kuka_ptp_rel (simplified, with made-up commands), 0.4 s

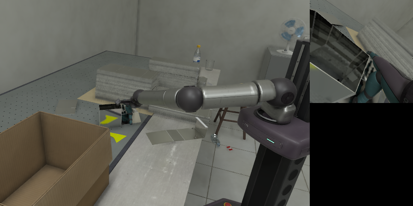R joints 21 96 -69 61 62 23 30, 443 -599 9, -1 -20 -98, -5 -98 20, 96, tips 15 -37 105, 26 144 96, 5 153 102, -17 144 97, -39 125 84. Torso joints 688. Camera 918 551 679, -45 -79 -42, -89 46 8

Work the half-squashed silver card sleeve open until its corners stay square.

PTP_REL {A1 5.48, A2 -2.71, A3 2.44, A4 -5.78, A5 -1.04, A6 7.07, A7 -3.23}
